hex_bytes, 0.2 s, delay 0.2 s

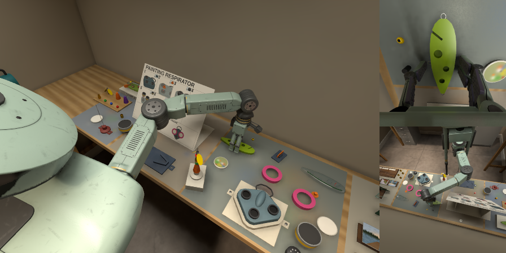R 230 704 649, 0 100 0, -53 0 -85, 71. Base. Camera 1568, 0 68 74, 100 -1 0

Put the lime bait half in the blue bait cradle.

800800800800800800A96800800800
